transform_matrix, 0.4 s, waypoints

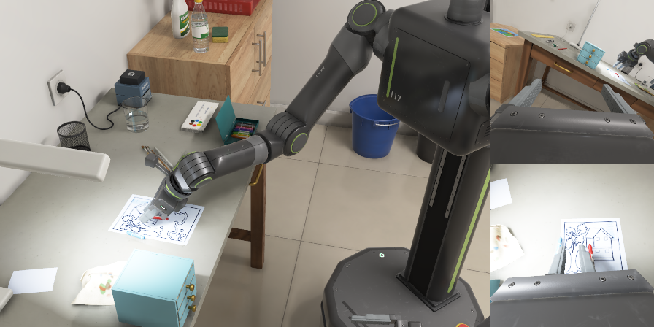R 745 -253 52, 48 -44 -76, -67 -74 1, 22. L 544 308 36, 80 -60 -7, -54 -77 35, 110. Camera 1029 705 926, -41 -69 -60, -86 51 -1
right matrix: 0.565 -0.668 0.484 0.745 -0.501 -0.744 -0.442 -0.253 0.656 0.007 -0.755 0.052; gripper: 0.022
left matrix: 0.262 -0.539 0.800 0.544 0.241 -0.766 -0.595 0.308 0.934 0.349 -0.071 0.036; gripper: 0.110

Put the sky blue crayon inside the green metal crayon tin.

right matrix: 0.527 -0.682 0.507 0.766 -0.492 -0.732 -0.472 -0.229 0.693 0.000 -0.721 0.050
left matrix: 0.261 -0.540 0.800 0.543 0.240 -0.767 -0.595 0.308 0.935 0.348 -0.070 0.037
